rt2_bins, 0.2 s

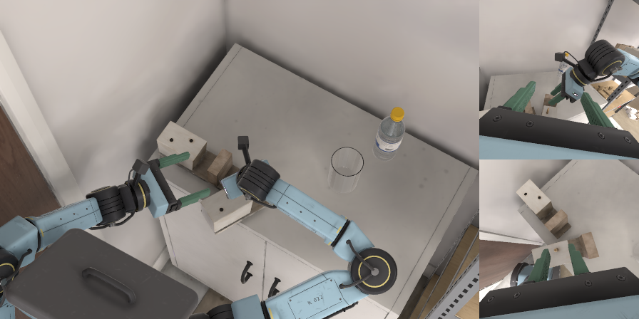R 390 -342 174, 45 13 -89, 26 -97 -1, 36. L 362 -239 311, 25 -92 -29, -96 -26 0, 88. Camera -344 -195 1904, 41 -8 -91, -22 -97 -1

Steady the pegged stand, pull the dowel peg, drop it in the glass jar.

0 128 128 128 128 128 128 172 128 128 123 128 128 128 51
